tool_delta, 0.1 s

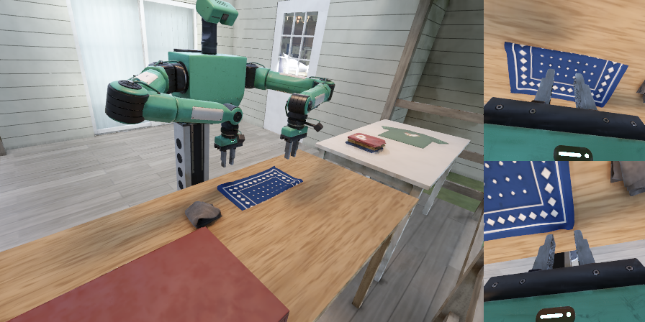R -28 447 890, -1 100 1, -76 0 -65, 30. L 227 390 886, 0 100 1, -76 0 -66, 30. Base. Camera 1391, 3 44 90, 100 -7 0

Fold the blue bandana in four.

R498501507501500500510 L499507504500500500506 B500500500
